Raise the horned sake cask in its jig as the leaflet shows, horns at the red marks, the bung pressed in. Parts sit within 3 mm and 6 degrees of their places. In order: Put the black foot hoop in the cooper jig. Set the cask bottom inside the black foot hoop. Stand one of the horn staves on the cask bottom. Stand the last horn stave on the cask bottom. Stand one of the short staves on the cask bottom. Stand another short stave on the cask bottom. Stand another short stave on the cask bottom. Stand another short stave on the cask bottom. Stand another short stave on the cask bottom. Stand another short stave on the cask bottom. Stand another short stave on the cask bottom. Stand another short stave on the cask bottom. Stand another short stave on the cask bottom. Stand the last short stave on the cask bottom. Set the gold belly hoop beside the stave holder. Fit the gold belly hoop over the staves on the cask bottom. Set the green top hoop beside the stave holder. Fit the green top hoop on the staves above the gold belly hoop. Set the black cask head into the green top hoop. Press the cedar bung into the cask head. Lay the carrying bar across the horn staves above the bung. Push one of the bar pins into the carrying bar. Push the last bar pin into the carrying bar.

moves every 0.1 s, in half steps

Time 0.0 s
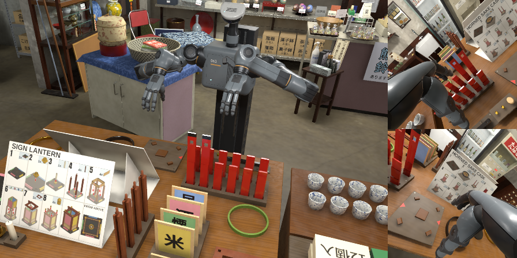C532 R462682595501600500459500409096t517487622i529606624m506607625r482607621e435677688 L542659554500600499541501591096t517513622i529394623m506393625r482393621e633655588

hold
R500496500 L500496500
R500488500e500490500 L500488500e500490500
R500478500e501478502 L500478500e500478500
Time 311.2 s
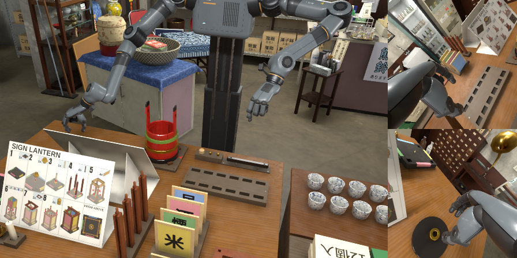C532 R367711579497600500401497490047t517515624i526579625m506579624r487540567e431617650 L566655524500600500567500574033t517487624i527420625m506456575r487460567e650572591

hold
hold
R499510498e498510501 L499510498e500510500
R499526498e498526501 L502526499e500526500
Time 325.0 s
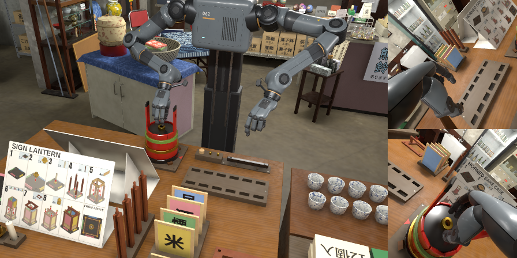C532 R472690574500600498470498405040t517518623i526575625m506575624r487540567e426631672 L566671524500600500567500574033t517487624i527420625m506456575r487460567e650589591

R556470571480544498500e542542551
R572498575480548498500e569566545
R585524563489540499500e583574524
R593550531501514502500e574562490
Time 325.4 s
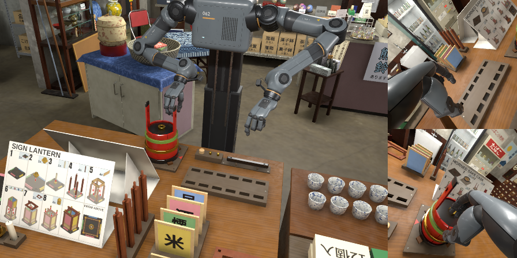C532 R487688588499599486442488419040t517518623i526575625m506575624r487540567e439642681 L566671524500600500567500574033t517487624i527420625m506456575r487460567e650589591

R593568498511488501500e556548461
R586576467514478502500e550540440
R582578448513478500500e553536428
R574576436510484500500e557530424
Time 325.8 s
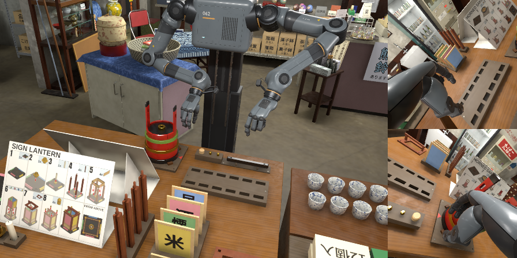C532 R506704583498600494452494412040t517518623i526575625m506575624r487540567e451652669 L566671524500600500567500574033t517487624i527420625m506456575r487460567e650589591

R565572434506490501500
R551564442502494499500
R535558457
R515544478
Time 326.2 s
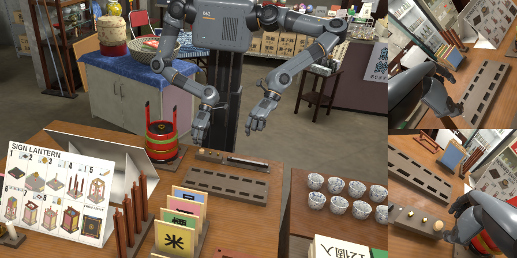C532 R517718571498600497457496410040t517518623i526575625m506575624r487540567e463656656 L566671524500600500567500574033t517487624i527420625m506456575r487460567e650589591

R502528493
R497514500
R498504501500500500500
hold
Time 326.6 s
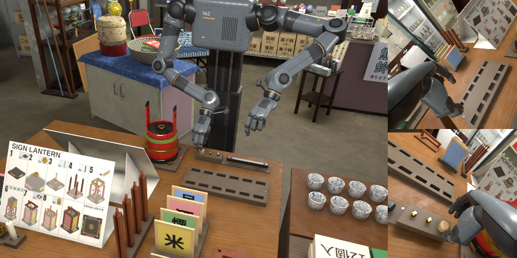C532 R517722571498600497456496410040t517518623i526575625m506575624r487540567e465656656 L566671524500600500567500574033t517487624i527420625m506456575r487460567e650589591

hold
R499504498
R499508498
R500514500500498500500
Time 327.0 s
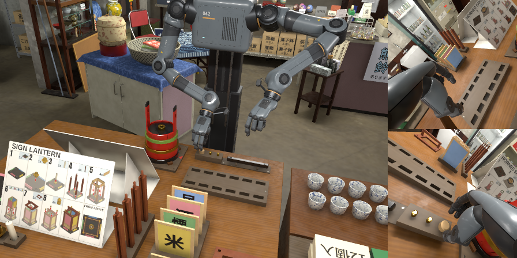C532 R518723570498600497456496410040t517518623i526575625m506575624r487540567e465656655 L566671524500600500567500574033t517487624i527420625m506456575r487460567e650589591

R501520502
R503524500
R503522500e501498492
R500516500e497498492
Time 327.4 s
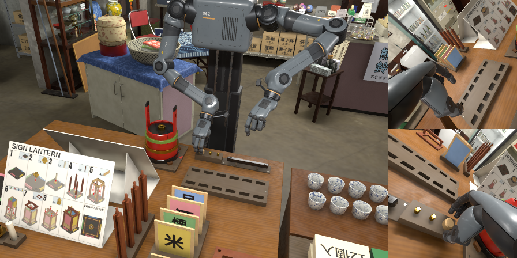C532 R518727571498600497457496410040t517518623i526575625m506575624r487540567e466656654 L566671524500600500567500574033t517487624i527420625m506456575r487460567e650589591

R499510498500498500500e499500498
R500506500e501500502
hold
hold
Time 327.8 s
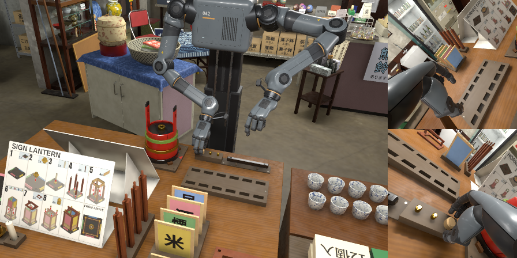C532 R518729570498600497458496409040t517518623i526575625m506575624r487540567e466656654 L566671524500600500567500574033t517487624i527420625m506456575r487460567e650589591

hold
Rt500504500i500495500m500495500
hold
Rt500504500i500495500m500495500
Rt500504500i500495500m500495500
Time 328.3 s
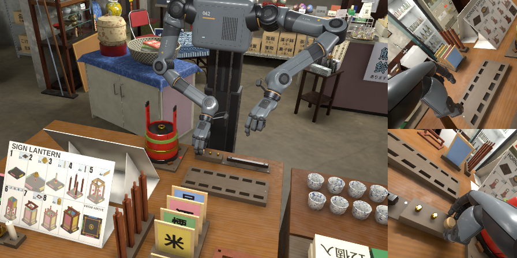C532 R518729570498600497458496409032t517522623i526570625m506570624r487540567e466656654 L566671524500600500567500574033t517487624i527420625m506456575r487460567e650589591

Ri500495500m500495500
Rt500503500i500495500m500495500
Rt500504500i500495500m500495500
Rt500504500i500495500m500495500
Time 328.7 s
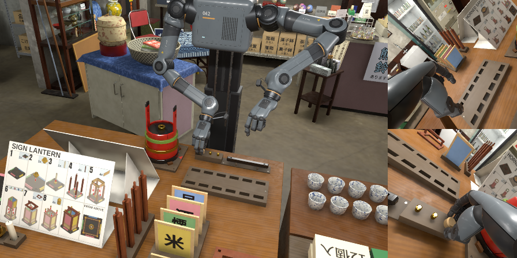C532 R518729570498600497458496409023t517525623i525565625m506564625r487540567e466656654 L566671524500600500567500574033t517487624i527420625m506456575r487460567e650589591

Rt500504500i500495500m500495500
Rt500499500i500499500m500499500
Rt501513496i499493497m500494497r500500499
Rt503527491i499487495m500488494r500500497
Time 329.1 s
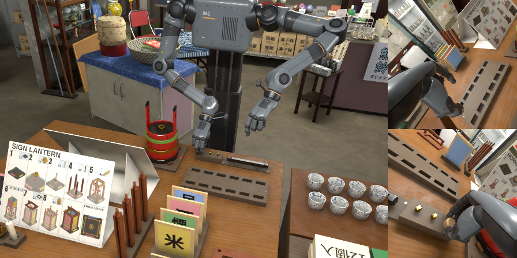C532 R518729570498600497458496409019t517526623i525562625m506562625r487540567e466656654 L566671524500600500567500574033t517487624i527420625m506456575r487460567e650589591

Rt504537485i499482493m500484492
Rt504535485r500500497
Rt505535485i498481493m500483492r500500497
Rr500500497
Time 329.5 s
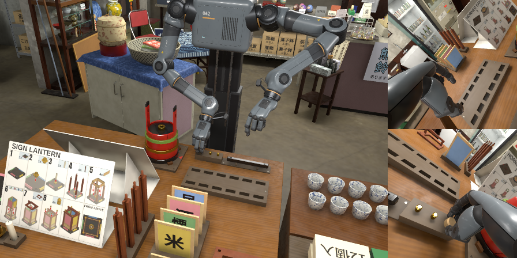C532 R518729570498600497458496409016t516529623i525562624m506561624r487540563e466656654 L566671524500600500567500574033t517487624i527420625m506456575r487460567e650589591

Rr500500497
hold
Rr500500497
hold
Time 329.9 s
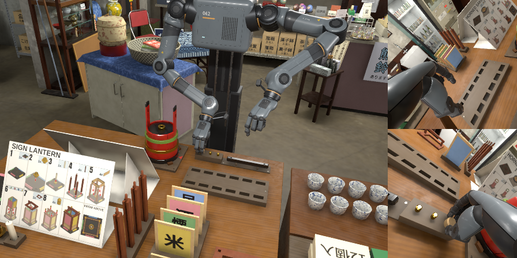C532 R518729570498600497458496409016t516529623i525562625m506561624r487540559e466656654 L566671524500600500567500574033t517487624i527420625m506456575r487460567e650589591

hold
R500492500r500501499
R500484500
R500474500
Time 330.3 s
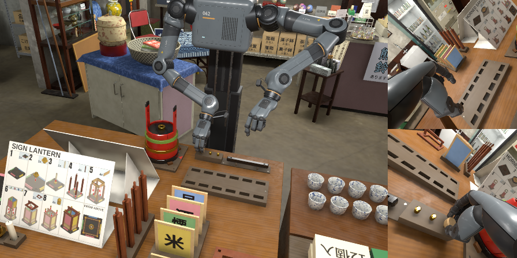C532 R518727570498600497458496409016t516529623i525562625m506561624r487541558e465656654 L566671524500600500567500574033t517487624i527420625m506456575r487460567e650589591

R498464501r500501499
R489452509
R478442517e466492519
R461428531498504501500e454488532
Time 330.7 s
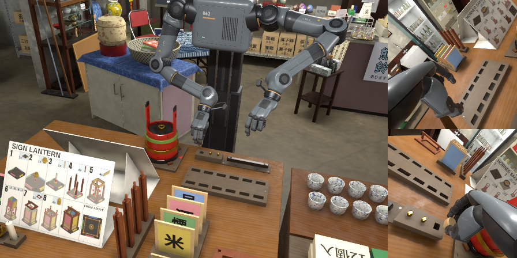C532 R515715573498600496458496409016t516529623i525562625m506561624r487542557e461655657 L566671524500600500567500574033t517487624i527420625m506456575r487460567e650589591

R445416543498506501500e446484545
R434410549497508502500e444478555
R426410551497510505500e444472555
R416414546495506507500e437460555
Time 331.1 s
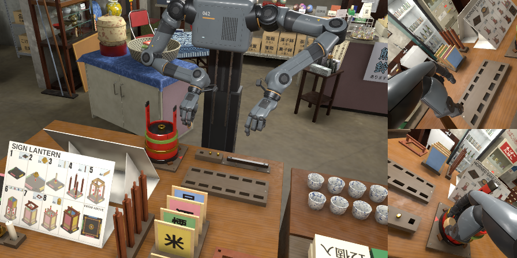C532 R500696583496600494453493412016t516529623i525562625m506561624r487542557e449650668 L566671524500600500567500574033t517487624i527420625m506456575r487460567e650589591

R407424538497498505500e424444555
R397442515503480500500e406416546
R394460489509466495500e400394531
R409480465509470495500e425410505
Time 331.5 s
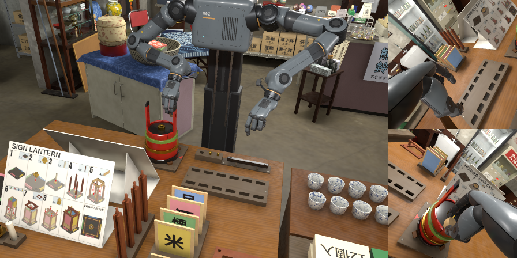C532 R478685585498600496468495406016t516529623i525562625m506561624r487542557e429633678 L566671524500600500567500574033t517487624i527420625m506456575r487460567e650589591

R431496448503480498500e458446482
R457508439
R477514445500498500500
R489512460
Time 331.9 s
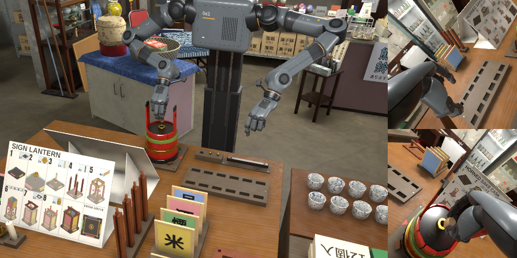C532 R470687573499600497473497404016t516529623i525562625m506561624r487542557e424627673 L566671524500600500567500574033t517487624i527420625m506456575r487460567e650589591

R493508475
hold
Rt507534485r500501500
hold
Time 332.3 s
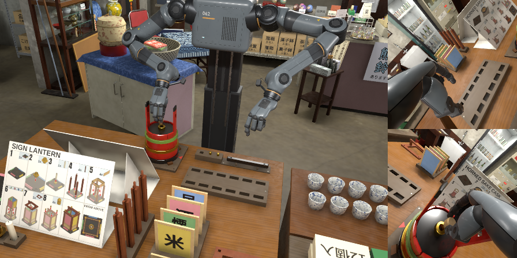C532 R469688571499600497473496404016t517529623i525562625m506561624r486543557e425629671 L566671524500600500567500574033t517487624i527420625m506456575r487460567e650589591

R500500500
hold
hold
R500502500
R501506502
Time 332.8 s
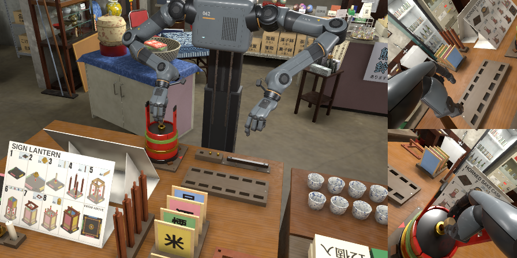C532 R469688570499600497473496404016t518529623i525562625m506561624r486543557e425629671 L566671524500600500567500574033t517487624i527420625m506456575r487460567e650589591

R504510502500500497500
R504510502
R501510502
R500508500
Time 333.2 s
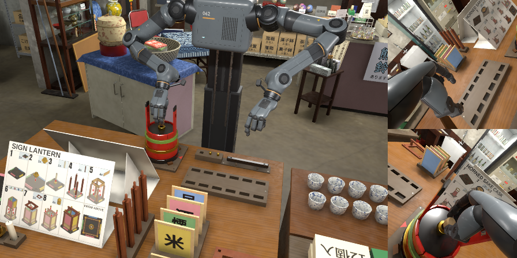C532 R469690571500600497473497404016t518529623i525562625m506561624r486543557e426629671 L566671524500600500567500574033t517487624i527420625m506456575r487460567e650589591

R500504500
Rt504534485i498480492
hold
hold
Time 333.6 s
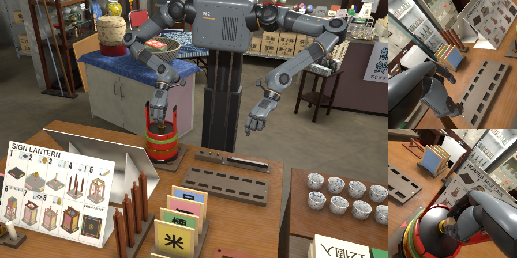C532 R469690571500600497473497404016t517529623i525562625m506561624r486543557e426630671 L566671524500600500567500574033t517487624i527420625m506456575r487460567e650589591

R500502500
R500506500500500497500
R500508500
R500510500500500500500
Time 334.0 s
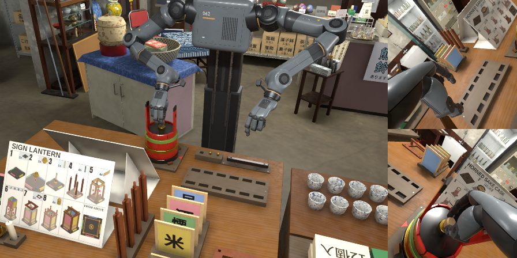C532 R470691571501600497473497404016t517529623i525562625m506561624r486543557e426630671 L566671524500600500567500574033t517487624i527420625m506456575r487460567e650589591

R500512500
R500514500
R500518500
R500518500
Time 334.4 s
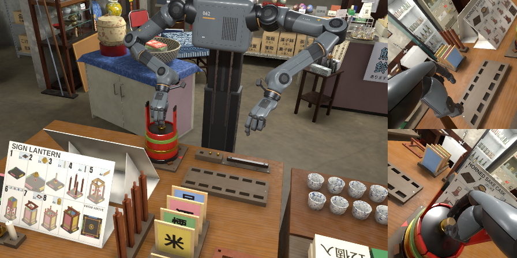C532 R470693571501600496473497404016t517529623i525562625m506561624r486543557e427631671 L566671524500600500567500574033t517487624i527420625m506456575r487460567e650589591

R498518501
R498522501
R498526501
R498528501
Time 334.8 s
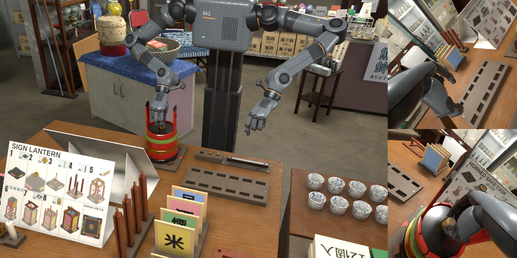C532 R470694571501600496473496404015t517529623i525562625m506561624r486543557e427632671 L566671524500600500567500574033t517487624i527420625m506456575r487460567e650589591

R498524501
R498526501
hold
R499502498502500499500
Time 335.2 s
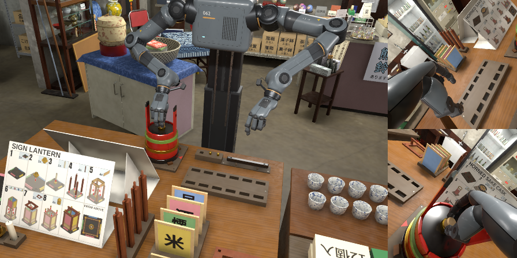C532 R470695571501600495473496404015t517529623i525561625m506561624r486543557e427632671 L566671524500600500567501574033t517487624i527420625m506456575r487460567e650589591

hold
hold
hold
hold
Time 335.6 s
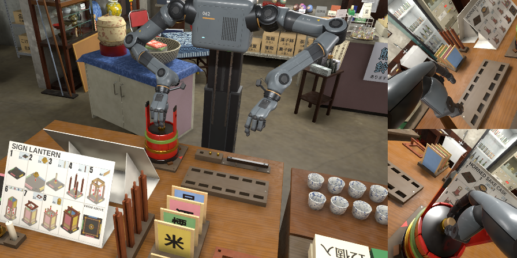C532 R470694570501600496473496404016t517529623i525561625m506561624r486543557e427632672 L566671524500600500567500574033t517487624i527420625m506456575r487460567e650589591

hold
R499504498
R499500498
hold
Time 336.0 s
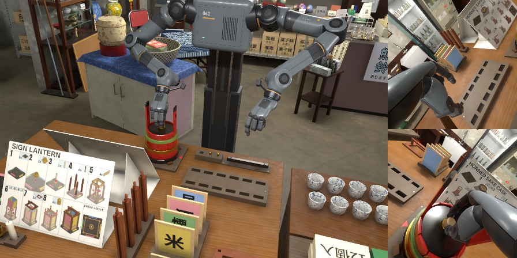C532 R470694570501600496473497404016t517529623i525562625m506561624r486543557e427632672 L566671524500600500567500574033t517487624i527420625m506456575r487460567e650589591

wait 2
Rt504533486i499482493m500484492
Rt502517495i499491497m500492497
Rt500499500i500500501m500499500
Ri500501500m500501500
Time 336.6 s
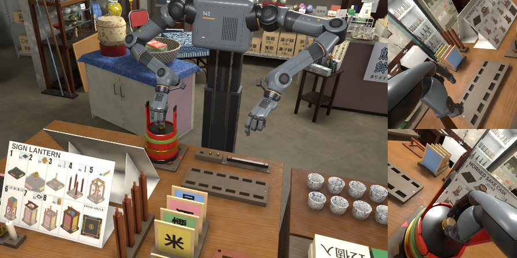C532 R470694570501600496473497404018t517527623i525563625m506561625r486543557e427632672 L566671524500600500567500574033t517487624i527420625m506456575r487460567e650589591

R500502500t500499500i500502500m500502500
Rt500499499i500502499m500502499
Rt500498500i500503500m500503500
Rt500492500i501509500m500511500r500498504
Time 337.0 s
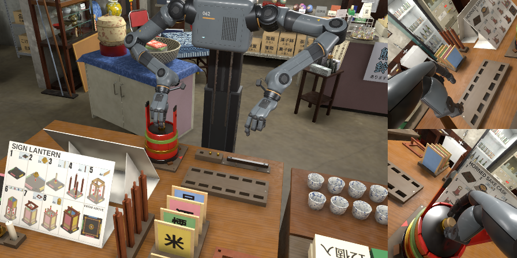C532 R470694570501600496473497404023t517525623i525565625m506565624r486543557e427632672 L566671524500600500567500574033t517487624i527420625m506456575r487460567e650589591

Rt500492500i501509500m500511500r500498506
Rt500495500m500508500r500498507
Rt500499500r500499505
Rr500499504
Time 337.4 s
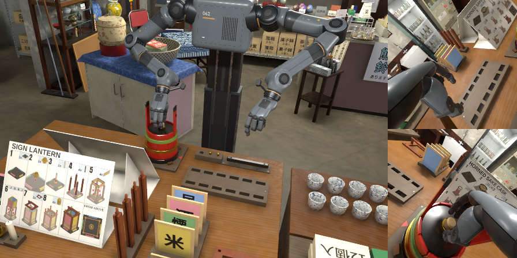C532 R470694570501600496473497404038t517519623i526574625m506574624r487540564e427632672 L566671524500600500567500574033t517487624i527420625m506456575r487460567e650589591

hold
Rr500500502
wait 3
Lt500503500i500495500m500500505
Lt500511501i501486501m500497523
Lt500520499i502482500m500474542
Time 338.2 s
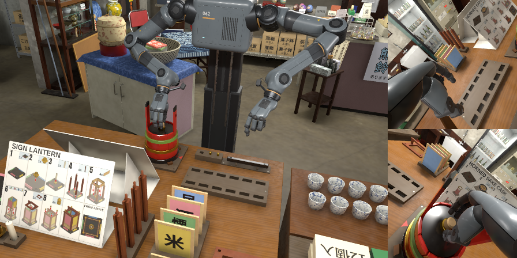C532 R470694570501600496473497404038t517519623i526574625m506574624r487540567e427632672 L566671524500600500567500574039t516491624i527415626m506457583r487460567e650589591

Lt500522498i502483499m500442543
Li501486497m500441526
Lm500466507
Lm500485499
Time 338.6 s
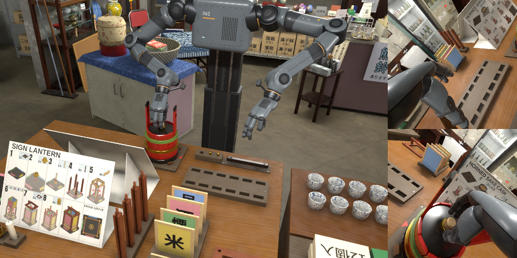C532 R470694570501600496473497404038t517519623i526574625m506574624r487540567e427632672 L566671524500600500567500574096t516512622i529395624m506398625r487460567e650589591

hold
hold
hold
Lm500499500
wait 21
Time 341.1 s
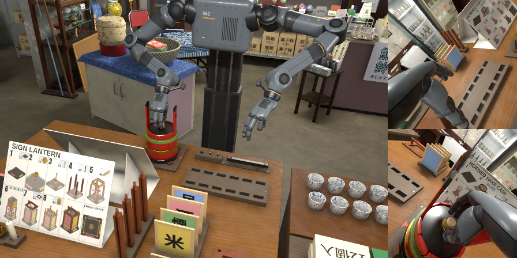C532 R470694570501600496473497404038t517519623i526574625m506574624r487540567e427632672 L566671524500600500567500574096t516513622i529395624m506393625r487460567e650589591

R498492501 L495506507502508499500t500491502i500503501m500503500
R498480501503500500500 L491514515503518495500t500485502i499509501m500509500
R499458498503502500500 L486520521508534491500t500484501i499512501m500512500
R497434490502504499500 L483524524510550487500t500488500i499511500m500512500
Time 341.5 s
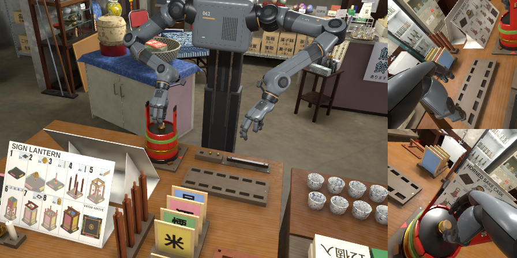C532 R469688570501600497472498404038t517519623i526574625m506574624r487540567e426630671 L564675527505600503580494560076t517497624i528406625m506403625r487460567e648589589

R487414480506510498500 L481528528513560484500t500490500i499509500m500512500
R473402475512518493500e478468459 L482530532516564485500t500488500i499510500m500512500
R448406482520526490500 L484530531515564490500t500485500i499510500m500512500
R425418495525532490500 L487530528516566498500t500487500i499509500m500512500
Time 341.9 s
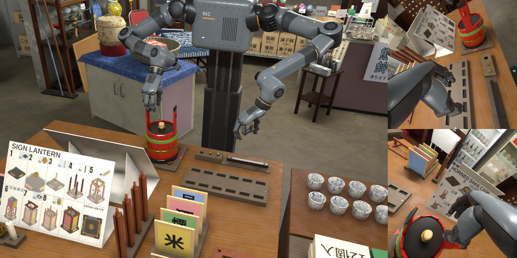C532 R461668566507599507458509410038t517519623i526574625m506574624r487540567e421624665 L561682534517598508597482516049t517483624i527418625m506417625r487460567e641590581

R406436516524530491500 L490526526518566504500t500491500i499510500m500512500
R394456533518526494500 L490522523518566506500t500499500i499511500m500511500
R389476547512518499500 L490524523519564508500t500498500i499506500m500505500
R391490556502512503500 L490526523519564508500t500498499i500503499m500502499
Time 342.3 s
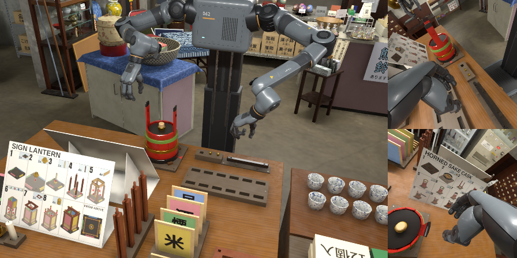C532 R439660574513598516444521420038t517519623i526574625m506574624r487540567e417613671 L559687539518597513593487466033t517478624i526428625m506429625r487460567e633597574

R393500561495506507500e492426593 L490528523519566508500t501487497i500506498m500505498r500500498
R398508568492502509500e503426597 L490530523517566509500t500499500i500503500m500502500r500500499
R403514571492502509500e516444597 L490534526515564509500t501494499i500506500m500504500r500500498
R409518575489502509500e530478593 L491538527513564507500t500506501i500498501m500498501r500500501
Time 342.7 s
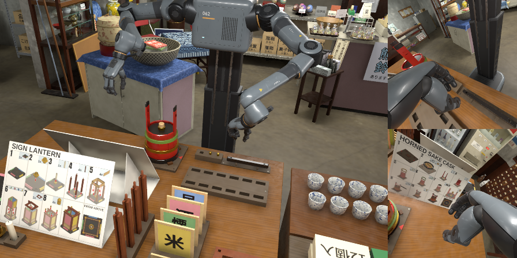C532 R416662589508599509441512420038t517519623i526574625m506574624r487540567e417598692 L557694545519597516566499425023t517472623i525433625m506432624r487460565e620607569

R410520579489502509500e542502595 L490542529511566507500
R408524583492502509500e547512588 L486544531508568507500
R410526586493502508500e548510577 L484550535504568505500
R414528588493502508500e548506567 L487556538501568502500
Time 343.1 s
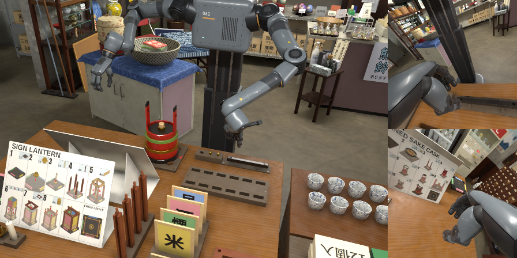C532 R397666607502600502440503420038t517519623i526574625m506574624r487540567e427600711 L554705552522597511521506402030t517476623i526430625m506430624r487460566e606614567

R422528585 L485562542500566500500
R431528577497500502500 L485568542497564500500
R451520557e524510524 L487570538496552498500
R470512536e521520517 L490566529498536497500
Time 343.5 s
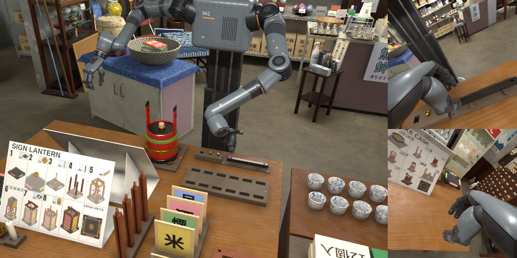C532 R383671621500600499440500420038t517519623i526574625m506574624r487540567e434600720 L551719560526597500478505403030t517476623i526430625m506430624r487460566e593622569

R487506516e511516507 L495550517499520498500
R497502505 L499532506
hold
L502504499
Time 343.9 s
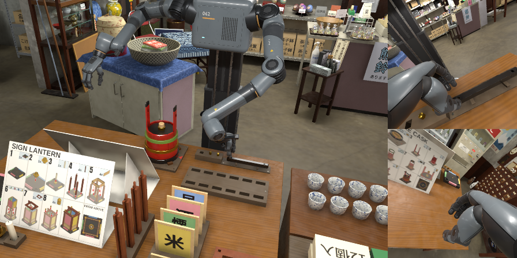C532 R382672623500600500440500420038t517519623i526574625m506574624r487540567e436602721 L551725561526596498473505404030t517476623i526430625m506430624r487460566e588626571

L500500500
hold
L498502501
L496512495
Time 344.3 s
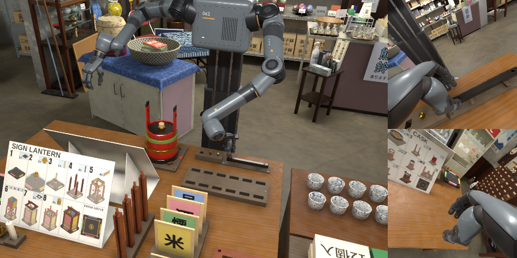C532 R382672623500600500440500420038t517519623i526574625m506574624r487540567e436602721 L551726561526596498473505404030t517476623i526430625m506430624r487460566e588627571

L497522492500502500500
L496526495
L499528498
L500522500
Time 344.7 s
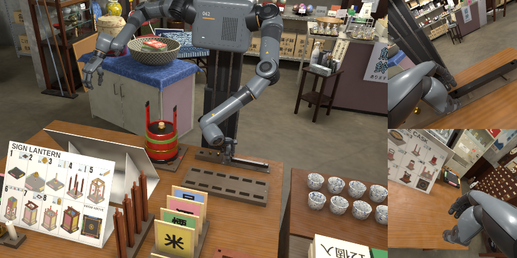C532 R382672623500600500440500420038t517519623i526574625m506574624r487540567e436602721 L550731560526596498472505404030t517476623i526430625m506430624r487460566e583630574

L500512500
L500506500
hold
hold
Lt500498500i500504500m500503500
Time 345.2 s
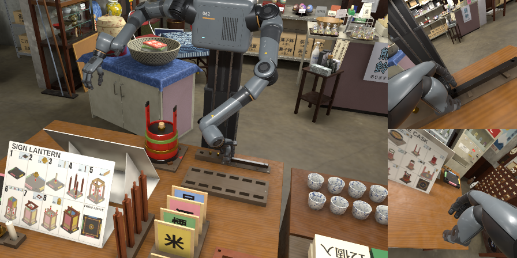C532 R383672623500600500440500420038t517519623i526574625m506574624r487540567e436602721 L550733560526596497472505404030t517476623i526430625m506430624r487460566e581631575

Lt500495500i499506500m500505500
Li499506500
Lt500496500i499506499m500505500
Lt500497500i499506499m500505500
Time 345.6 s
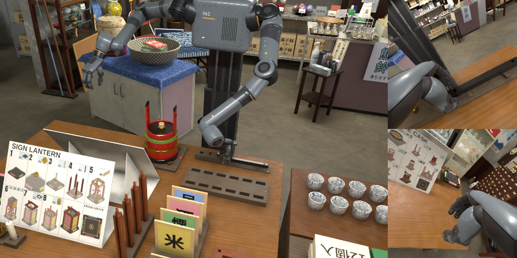C532 R382672623500600500440500420038t517519623i526574625m506574624r487540567e436602721 L550733560526596497472505404020t517472623i525436625m506435625r487460566e581631575

Lt500497500i499506500m500505500
Lt500497500m500505500
Lt500497500i500504500m500505500
Lt500501500i500500499m500505500
